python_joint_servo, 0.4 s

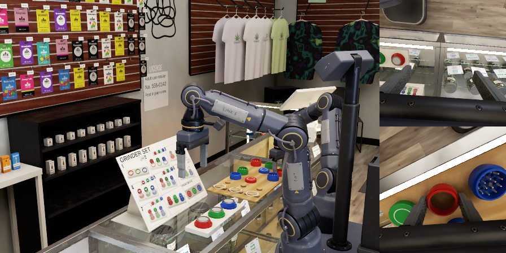R joints 33 15 4 97 -21 60 0, 390 -448 26, 0 0 -100, 33 94 0, 55. L joints -23 0 -46 59 -20 111 -32, 309 471 323, 0 0 -100, 0 100 0, 110. Torso joints 536. Base. Camera -368 1510 748, 54 -81 -23, -83 -55 0
right.servo_j([0.572, 0.265, 0.068, 1.689, -0.373, 1.044, -0.007])
right.gripper.move(0.055)
left.servo_j([-0.403, 0.001, -0.808, 1.038, -0.345, 1.940, -0.556])
left.gripper.move(0.110)
torso.move(0.536)
base.move(0.000, 0.000, 0.000)

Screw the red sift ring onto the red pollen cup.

right.servo_j([0.561, 0.236, 0.073, 1.663, -0.364, 1.101, -0.012])
right.gripper.move(0.045)
left.servo_j([-0.403, 0.000, -0.807, 1.039, -0.346, 1.940, -0.556])
